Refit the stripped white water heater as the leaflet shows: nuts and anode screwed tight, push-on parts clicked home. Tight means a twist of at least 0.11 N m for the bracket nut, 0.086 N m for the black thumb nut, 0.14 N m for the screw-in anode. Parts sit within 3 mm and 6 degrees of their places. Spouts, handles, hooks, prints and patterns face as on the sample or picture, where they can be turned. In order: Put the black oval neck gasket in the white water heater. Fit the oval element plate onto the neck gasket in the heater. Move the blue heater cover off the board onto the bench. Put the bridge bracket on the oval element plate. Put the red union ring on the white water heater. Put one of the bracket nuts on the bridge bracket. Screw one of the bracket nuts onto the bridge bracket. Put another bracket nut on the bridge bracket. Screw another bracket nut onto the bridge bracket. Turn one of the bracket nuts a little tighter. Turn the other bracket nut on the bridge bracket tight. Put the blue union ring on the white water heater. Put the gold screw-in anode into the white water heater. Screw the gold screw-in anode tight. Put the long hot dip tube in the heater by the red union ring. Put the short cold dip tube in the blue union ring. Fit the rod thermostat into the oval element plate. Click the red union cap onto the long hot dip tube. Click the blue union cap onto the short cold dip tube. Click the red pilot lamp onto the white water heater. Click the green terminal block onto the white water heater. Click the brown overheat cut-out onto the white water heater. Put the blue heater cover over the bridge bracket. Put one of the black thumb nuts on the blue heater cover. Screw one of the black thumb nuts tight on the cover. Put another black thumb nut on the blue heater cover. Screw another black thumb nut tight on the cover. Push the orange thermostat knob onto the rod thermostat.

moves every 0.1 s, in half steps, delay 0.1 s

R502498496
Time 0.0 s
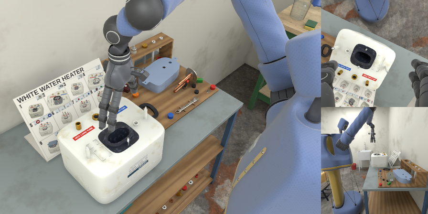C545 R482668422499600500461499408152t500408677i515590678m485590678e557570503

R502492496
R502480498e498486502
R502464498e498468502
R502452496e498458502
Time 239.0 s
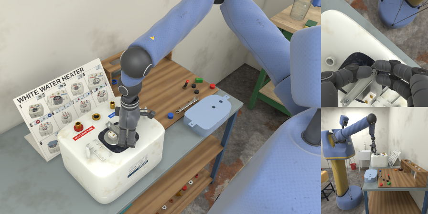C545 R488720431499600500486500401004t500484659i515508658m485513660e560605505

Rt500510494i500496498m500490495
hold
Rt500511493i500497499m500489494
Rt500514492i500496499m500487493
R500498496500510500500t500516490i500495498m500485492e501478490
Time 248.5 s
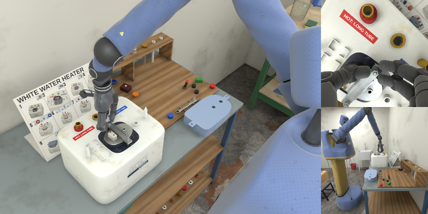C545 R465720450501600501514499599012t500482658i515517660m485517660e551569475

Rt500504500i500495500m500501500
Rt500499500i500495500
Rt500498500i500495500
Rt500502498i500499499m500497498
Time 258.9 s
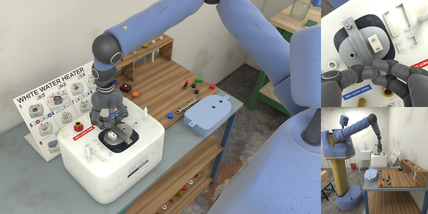C545 R468719448501600500402501483000t500493657i515505659m485505658e555604502

R494498498502598502500e497528508
R494498498502590500500e496520506
R496500498502568500500t500499500i500501499m500502500e498496498
R498500498500542500500t500492501i500508500m500508501e499478492
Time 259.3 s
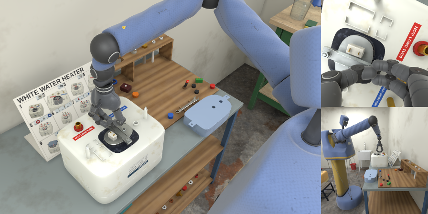C545 R466719448501600501413501549000t500493657i515505659m485505658e554608503

R500498496500520500500t500489502i500511501m500511502
Rt500490502i500510501m500510502
Ri500506501m500508502
Rm500507502
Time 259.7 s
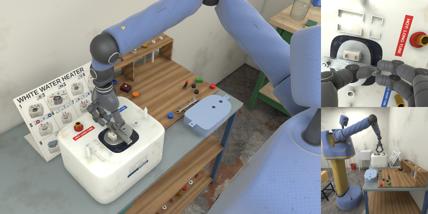C545 R466719448501600500420501560009t500483658i515515660m485514659e554605502

R500498498500490500500m500504501
R502496498500456500500m500502501e502488496
R502494498500422500500m500499500
R502492498498406500500e503474490
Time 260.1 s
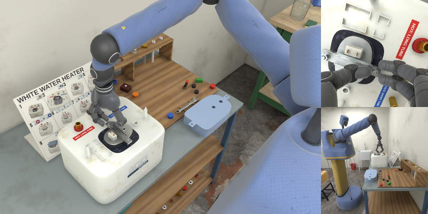C545 R466719448501600501409501541014t500481659i515517660m485519660e554604501

R506496498498404500500e505474490
R508498497498404500500
R506498500500404500500e503476490
R504498500500402500500
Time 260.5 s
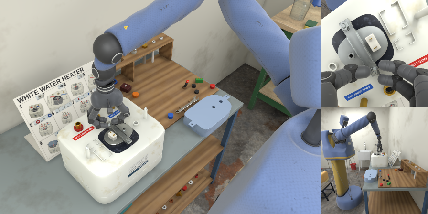C545 R468719448501600500404501471013t500481659i515517660m485518660e555598499

R504496500500402498500e501472488
R504498502498404498500
R504498504498404498500e503474488
R502498504498404500500
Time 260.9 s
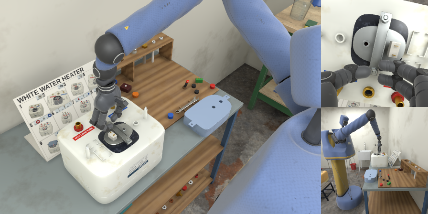C545 R468719449501600500456501410013t500481659i515517660m485518660e556590496

R500496504498404500500e501472482
R500496504500404500500
R498498502500404500500e497472480
R498498502498404500500
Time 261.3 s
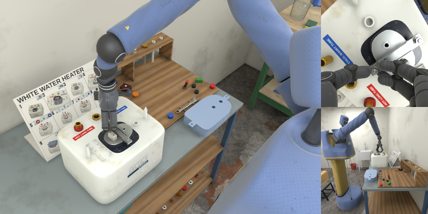C545 R468719451501600501518501402013t500481659i515517660m485517660e556585492

R496498502498402498500e495474478
R496498502500402500500
R494498500500402500500e492472472
R494498498498400500500
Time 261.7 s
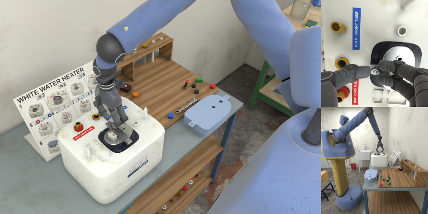C545 R468719452501600501579500439013t500481659i515517660m485517660e556578487

R494496498498400500500e490472469
R494498498498400500500
R494500496498400500500
R494502496498400500500e484476463
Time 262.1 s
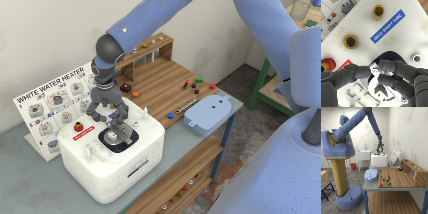C545 R466719452501600500600499509013t500481659i515517660m485517660e554572480

R494502496500400500500
R495500492500398500500
R495498490498398500500e485476461
R497498492498398500500e485474457
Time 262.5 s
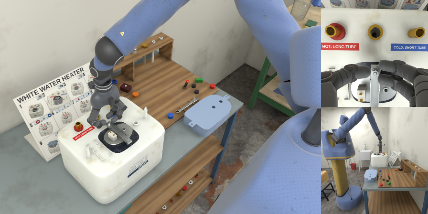C545 R465720451501600501566499575013t500481659i515517660m485517660e551565472

R499498492498400500500
R499500492500434500500
R500500496500476500500t500503500i500497500m500497500e497510508
Rt500505500i500495500m500495500
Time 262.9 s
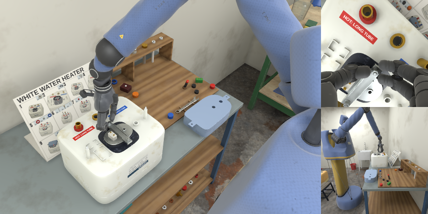C545 R465720450501600501513499599012t500482659i515516660m485517660e549561464

Rm500495500
Rt500504500i500495500m500495500
Rt500499500i500495500m500500499
Rt500499499i500495500m500500499
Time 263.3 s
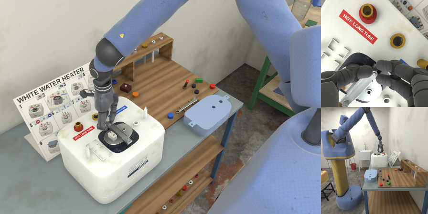C545 R465720450501600500514499599005t500485660i515511660m485514661e549561465

Rt500503498i500499499m500496498
Rt500511494i500495496m500490496
Rt500517490i500490493m500485492
Rt500518488i500489493m500483490
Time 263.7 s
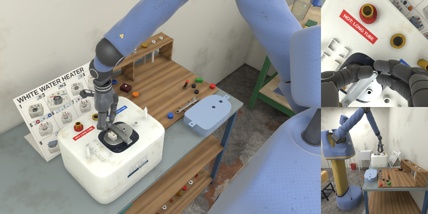C545 R465720450501600500514499599002t500486659i515506658m485515661e549561465

Rt500519487i500491495m500481489
Ri500495498m500479489
Ri500495498
Rt500519487
hold
R500500498
R500500500500514500500e504528536
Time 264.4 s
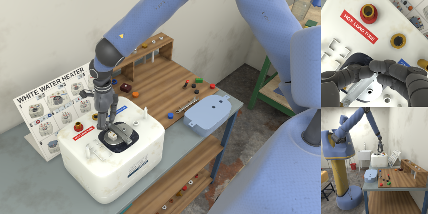C545 R465720450501600501514499599000t500487659i515500655m485516662e549561465

R500500500500530500500e512552569
R500500502500538500500t500519487i500494497m500477488e513558573
R500500502500540500500
R500500500502540500500
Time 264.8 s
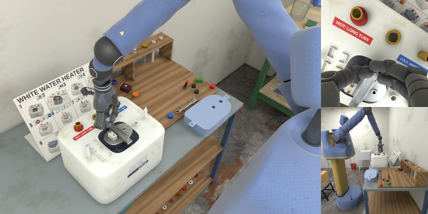C545 R465720451501600500538500592000t500487660i515499656m485515662e551570477

R502500500502540500500
R502500500502540500500t500520486i500494496m500477487
R502500500500540500500
R502500500500540500500
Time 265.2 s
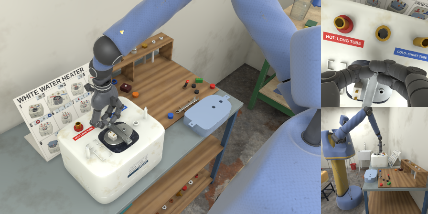C545 R465720451501600501561499579000t500488660i515499656m485516662e552572479

R502500500500540502500
R504500500502538502500
R504500498502538500500
R504500498502540500500
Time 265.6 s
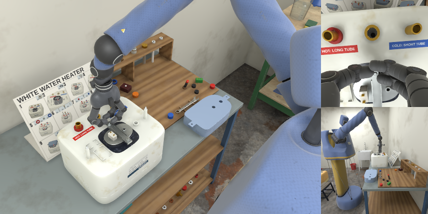C545 R465720452501600501583499556000t500488660i515499656m485515662e553576484

R502500498500538500500
R502500498500524500500
hold
R502500496500502500500
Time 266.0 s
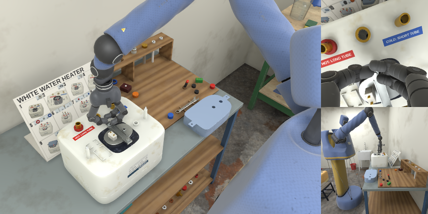C545 R466720452501600501592499540000t500488660i515499656m485515662e554578486

hold
Rt500516489i500495496m500481489
Rt500506497i500498499m500492497
Rt500499500i500501500m500501500
Rt500498500i500502500m500502500
Rt500496500i500503500m500504500
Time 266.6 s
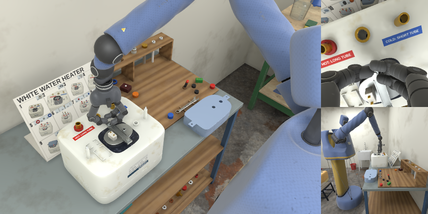C545 R466720452501600500592499539000t500487660i515500656m485515662e554578486

Rt500495500i500504500m500506501
Rt500494499i500513502m500509500
Rt500497499i500513503m500508499
Ri500511503m500507499
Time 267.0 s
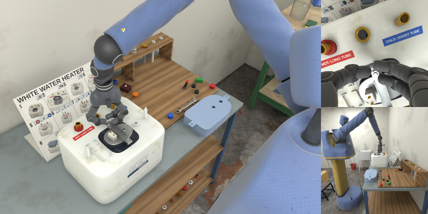C545 R466720452501600500592499539010t500482659i515508657m485520661e554578486

hold
R500498496i500503501
Rm500501500
Ri500501501m500500499
Rm500499500
Rm500498500
R500496496500496500500
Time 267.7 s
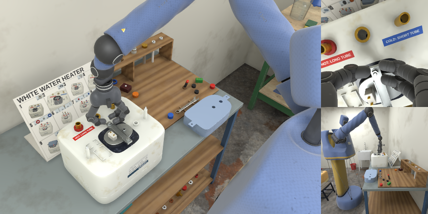C545 R466720452501600500592499539016t500481659i515517660m485523660e554578486

R498492494500462500500m500498500e495484482
R497486492500424500500m500498500e492468466
R497488490500404500500m500497500e492466462
R497494490498400500500m500496500e490470465
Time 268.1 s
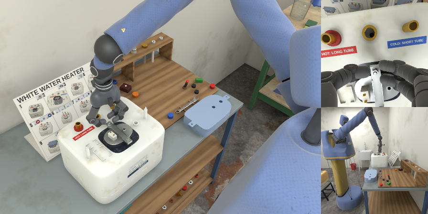C545 R465719451501600500577499564016t500481659i515517660m485521660e553574482

R497498492498398498500
R498498494498398498500
R499498492498396500500
R501496492498394500500
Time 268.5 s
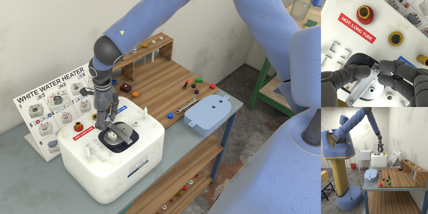C545 R465719450501600500512499599014t500481659i515517660m485518660e551567474

R503498490498394500500e489470455
R503498492498396500500t500501500i500498500m500499501
R504500494500420500500t500505500i500495500m500495501
R504502496500450500500i500495500m500495500e485480459
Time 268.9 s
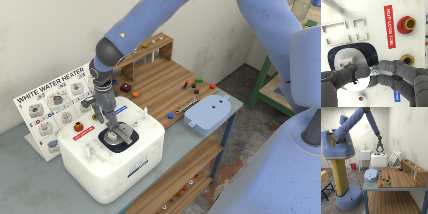C545 R465719449501600500438500578013t500481659i515517660m485517660e549560464

R502502498500476500500t500505500i500495500m500494500e485482459
Rt500504500i500495500m500499499
Rt500499499i500495500
Rt500501498i500499499m500497498
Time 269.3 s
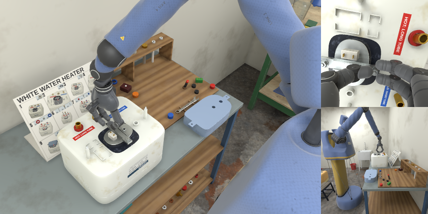C545 R466719448501600501421500561003t500486660i515510660m485514661e548556457

Rt500503497i500499498m500495497
R498498498500532500500t500506496i500498497m500493497
R496498498500574500500
R496498500502600500500t500506497i500498499e505530546
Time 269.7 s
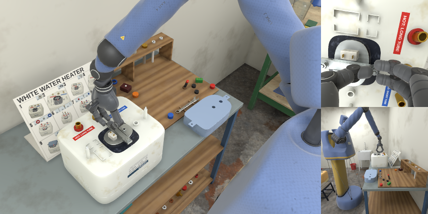C545 R466719449501600501427500568003t500486659i515508658m485514660e548557458

R496498502502606500500
R498498500502606500500t500503499m500493497
R500498500502604502500t500501500i500500501m500496499e507534546
R500498500502590502500t500500501m500498500
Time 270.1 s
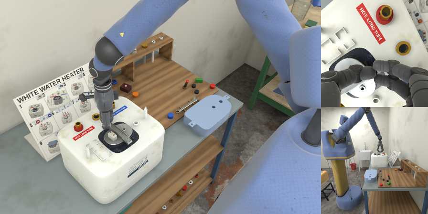C545 R465719450501600500495500600000t500491656i515506657m485509658e550563469

R500498500502550500500i500499501
Rt500501500i500498500m500499500
Rt500502499i500497499m500498499
Rt500503499m500497500
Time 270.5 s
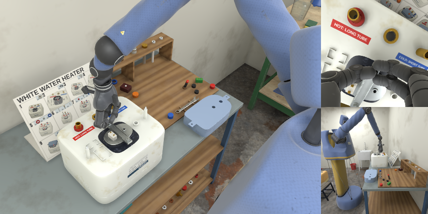C545 R465719451501600500536499593000t500491657i515506659m485507658e551567473

R500498496500486500500t500502499i500499499m500499500e499516516
R500500494500464500500t500497501i500504501m500504501e499520520
R500502494500460500500t500491502i500510502m500509502
R500502496500478500500t500490502i500511502m500511502
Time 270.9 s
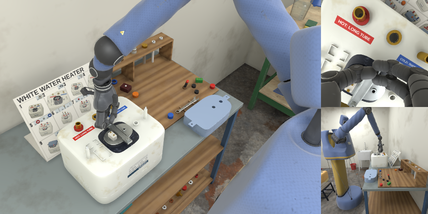C545 R465719450501600500524499597000t500492656i515506658m485506658e551568475

R500502496t500501501i500498500m500500501
R500502498t500513495i500488496m500492498
Rt500519490i500482492m500486495
Rt500518488i500485492m500487494
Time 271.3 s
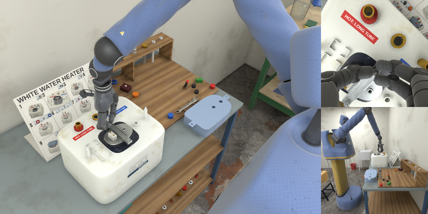C545 R465720449501600500514500599000t500490657i515506658m485506657e551568475

Rt500516489m500491496
R502498506500500500500t500516490m500492497
R502498506i500492496m500492496
hold
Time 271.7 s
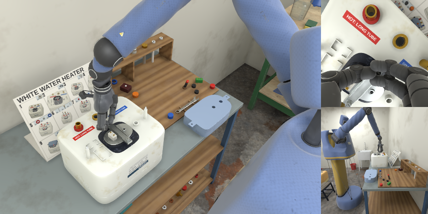C545 R465720449501600500514500599000t500492657i515501656m485502656e551569475

Rt500516489i500492495
hold
R500498498t500515489
Ri500493495
Rm500493495
Ri500493495
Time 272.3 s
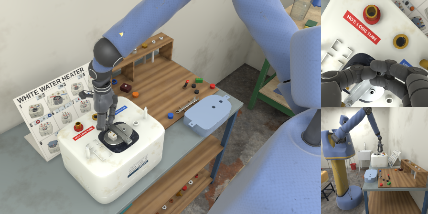C545 R464720449501600500514500599000t500493657i515501656m485501656e551569475

R500498496t500513489m500494495
Ri500494495
Rt500510491i500496496m500495497
Rt500511491i500495496m500494497
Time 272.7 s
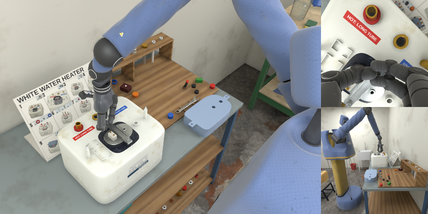C545 R464720449501600500514500599000t500494655i515502656m485502655e550569475

Rm500495496
Rt500510491i500495496
Rt500504495i500500499m500500499
Rt500492500i500511503m500510503
Rt500483503i500518505m500518505
Rt500483504i500518505m500518505
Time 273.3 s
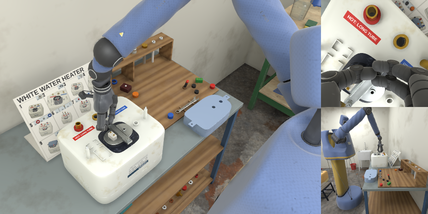C545 R464720448501600500514500599000t500490654i515508656m485507656e550569474

Rt500490504i500510503m500513505
Rt500498501i500503501
Ri500499500m500505504
Rt500502500m500504505
Rt500502500i500498500m500503505
Rm500503505
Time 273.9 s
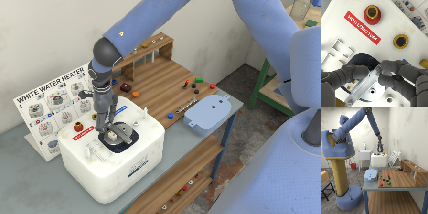C545 R464719448501600500514499599018t500478658i515520660m485517658e550568474

R500502500t500502500i500498500m500503505
R505504508m500503505
R507506518
R505508516
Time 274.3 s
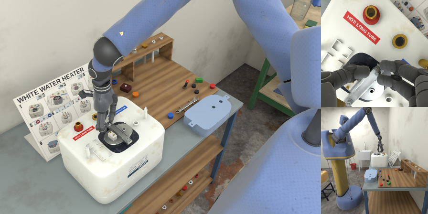C545 R465719450501600500514499599014t500480658i515518660m485515659e551568475

R502506506m500503501
Rt500501500i500499500m500499498
R502498496m500498497
Rt500502500
